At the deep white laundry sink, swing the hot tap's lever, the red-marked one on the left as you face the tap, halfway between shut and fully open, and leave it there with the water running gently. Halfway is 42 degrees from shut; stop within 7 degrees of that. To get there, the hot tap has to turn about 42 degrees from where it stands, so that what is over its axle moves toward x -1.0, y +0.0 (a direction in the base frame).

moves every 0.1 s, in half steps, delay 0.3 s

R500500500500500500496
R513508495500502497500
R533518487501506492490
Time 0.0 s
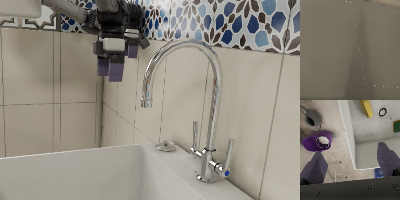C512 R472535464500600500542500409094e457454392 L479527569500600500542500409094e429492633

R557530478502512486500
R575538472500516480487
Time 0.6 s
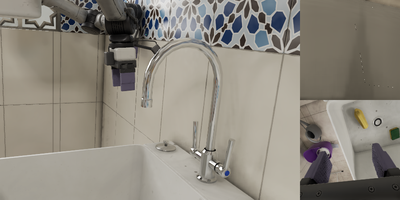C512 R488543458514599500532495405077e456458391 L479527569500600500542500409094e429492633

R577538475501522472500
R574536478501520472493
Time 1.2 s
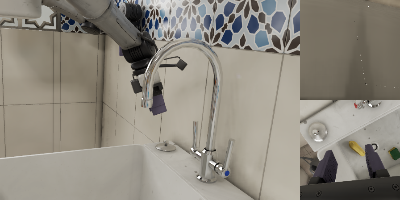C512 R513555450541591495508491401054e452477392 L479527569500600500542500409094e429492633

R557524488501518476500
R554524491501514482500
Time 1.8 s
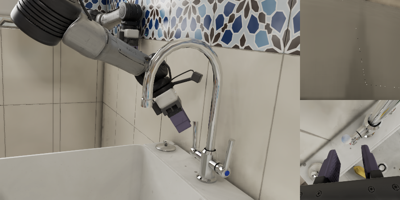C512 R531564446559580487488493401042e450497399 L479527569500600500542500409094e429492633

R514508499
hold
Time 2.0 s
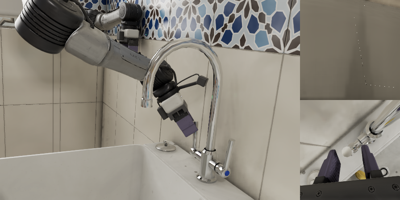C512 R535566445560579487488493401042e451499401 L479527569500600500542500409094e429492633

hold
hold
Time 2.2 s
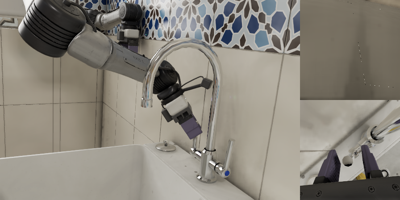C512 R537567445560579487488492401042e451501402 L479527569500600500542500409094e429492633

R509504498500500500481
R516508495500500500460
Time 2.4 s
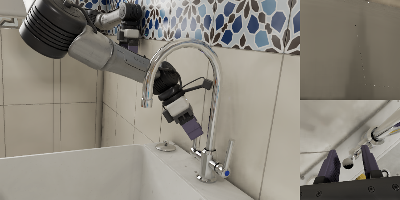C512 R537567445560579487488493401042e451501402 L479527569500600500542500409094e429492633

R513506497500500500460
R504502499500500500461
hold
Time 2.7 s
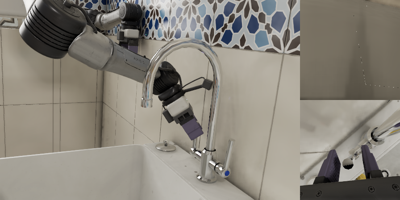C512 R538567445560579487488492401042e452502403 L479527569500600500542500409094e429492633

hold
hold
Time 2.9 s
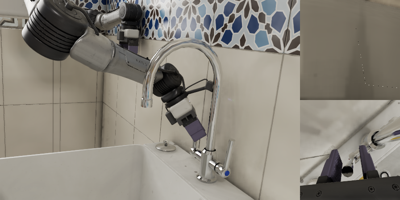C512 R539568445560579487488493401026e452502403 L479527569500600500542500409094e429492633

R501500502504500499500
R497500500508500491500
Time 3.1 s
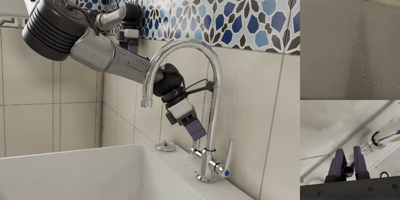C512 R539568444560579486488492401013e452502403 L479527569500600500542500409094e429492633

R493498498512500483500
R491498495517500474500
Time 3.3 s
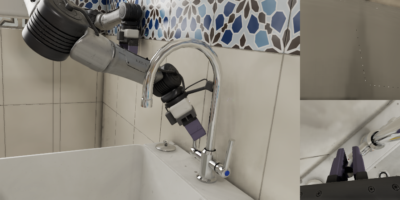C512 R539568444560579485488491401013e452502403 L479527569500600500542500409094e429492633

R488500494518500468500
R488500494521500466500
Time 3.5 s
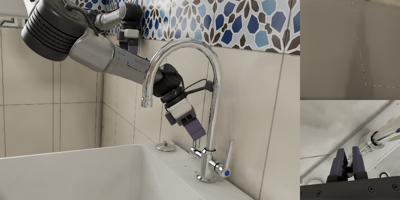C512 R539568444563576487487494401013e450502402 L479527569500600500542500409094e429492633

R488502494521500466500
R488502494521498466500
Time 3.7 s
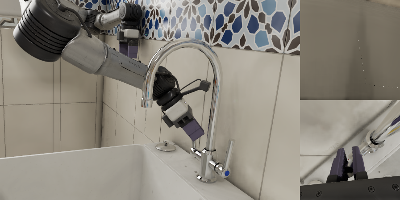C512 R537568443571569491487500401013e444504400 L479527569500600500542500409094e429492633

R488504494521498466500e419562526
R488504494521498466500e415574544
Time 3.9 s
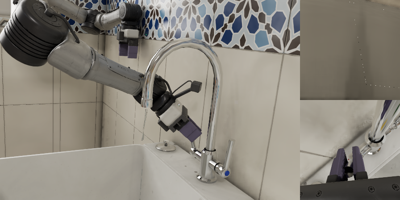C512 R536567443580559495488508401013e437509400 L479527569500600500542500409094e429492633

R489504496521500468500
R492504496517500474500
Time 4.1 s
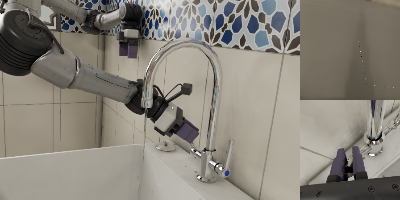C512 R534568442588548498490515402013e428516403 L479527569500600500542500409094e429492633

R495504497514498482500
R496504498508498491500
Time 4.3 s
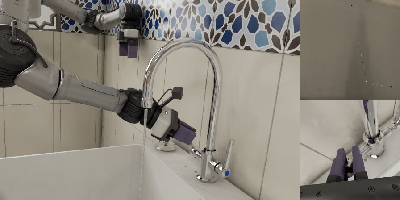C512 R533568441593536501492522403013e419525410 L479527569500600500542500409094e429492633

hold
hold
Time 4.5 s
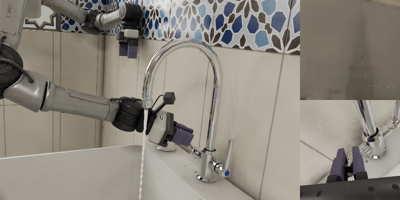C512 R532569441596527502494528404013e412532418 L479527569500600500542500409094e429492633

hold
R500502500504498502521
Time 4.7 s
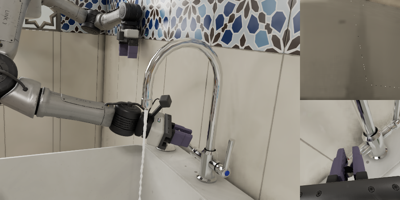C512 R532569441597525503495529404013e411533420 L479527569500600500542500409094e429492633

hold
hold
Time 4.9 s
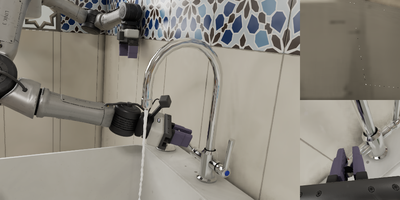C512 R532569441597525503495529404013e411533420 L479527569500600500542500409094e429492633

hold
hold
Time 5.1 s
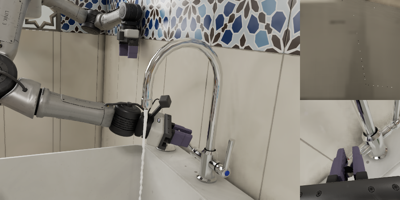C512 R532569441597525503495529404013e411533420 L479527569500600500542500409094e429492633

hold
hold
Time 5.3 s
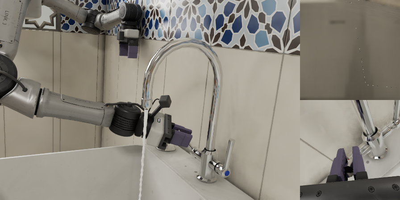C512 R532569441597525503495529405015e411533420 L479527569500600500542500409094e429492633

hold
R497498500500500500511
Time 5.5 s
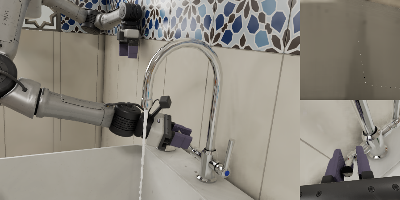C512 R531569441597525503496530405033e411533419 L479527569500600500542500409094e429492633

R482490499
R463480498500500500521
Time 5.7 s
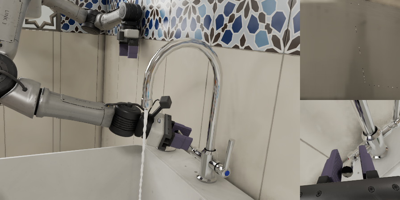C512 R532569441597525504496530405034e411533419 L479527569500600500542500409094e429492633

R445472498
R433464499500500500528e441470470
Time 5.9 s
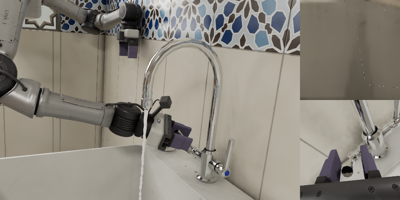C512 R531569441597525504496530405045e410532418 L479527569500600500542500409094e429492633

R427460504e437468471
R428460508499500498522e436470477
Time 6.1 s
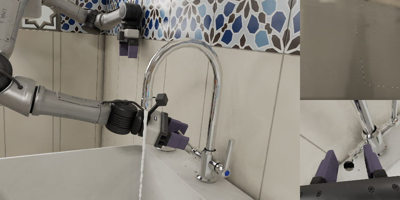C512 R526566441597525504496531405058e405530416 L479527569500600500542500409094e429492633

R430462514e438472483
R432462517e442472487
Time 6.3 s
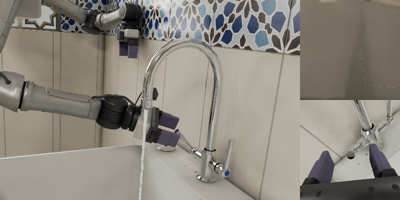C512 R519562441597526504495531405076e398526412 L479527569500600500542500409094e429492633

R445468518
R461476512
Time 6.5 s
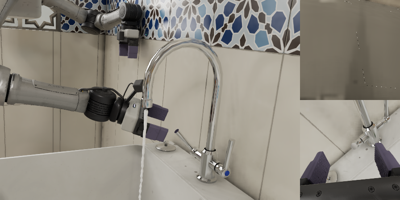C512 R511558442597525504496530405093e392523410 L479527569500600500542500409094e429492633

R481488508
R494496502
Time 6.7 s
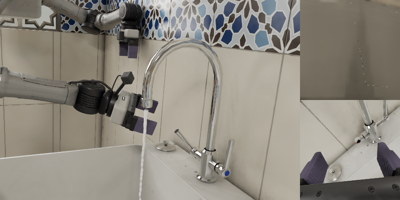C512 R504554444597525504496530405094e387520409 L479527569500600500542500409094e429492633

hold
hold
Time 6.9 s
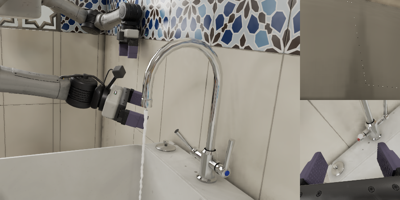C512 R500552445597525504496530405094e384519409 L479527569500600500542500409094e429492633

hold
hold
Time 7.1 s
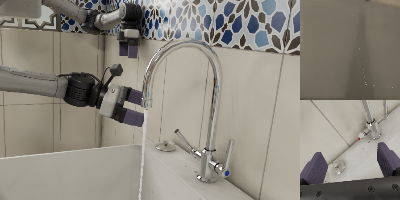C512 R500552445597525504496530405094e384519409 L479527569500600500542500409094e429492633

hold
hold
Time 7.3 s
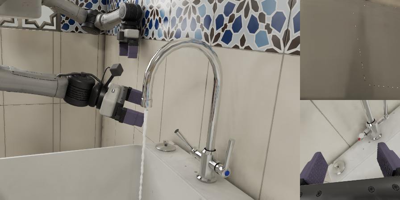C512 R500552445597525504496530405094e384519409 L479527569500600500542500409094e429492633

hold
hold
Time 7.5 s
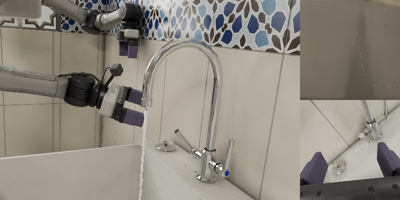C512 R500552445597525504496530405094e384519409 L479527569500600500542500409094e429492633

hold
hold
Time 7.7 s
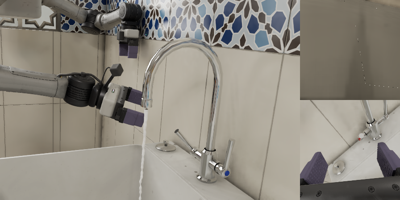C512 R500552445597525504496530405094e384519409 L479527569500600500542500409094e429492633

hold
hold
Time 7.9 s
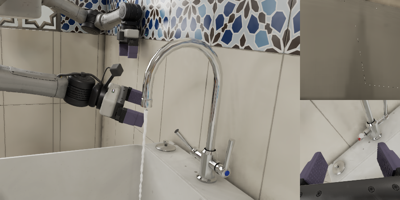C512 R500552445597525504496530405094e384519409 L479527569500600500542500409094e429492633

hold
hold
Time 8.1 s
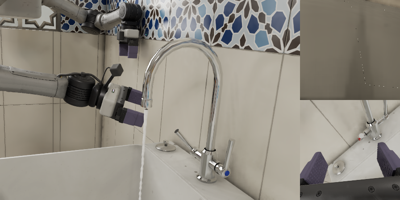C512 R500552445597525504496530405094e384519409 L479527569500600500542500409094e429492633

hold
hold
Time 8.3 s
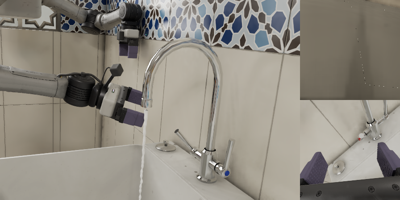C512 R500552445597525504496530405094e384519409 L479527569500600500542500409094e429492633

hold
hold
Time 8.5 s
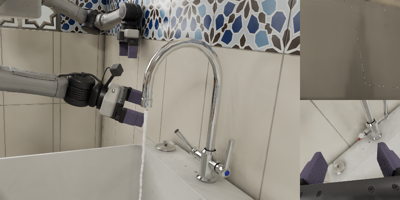C512 R500552445597525504496530405094e384519409 L479527569500600500542500409094e429492633

done
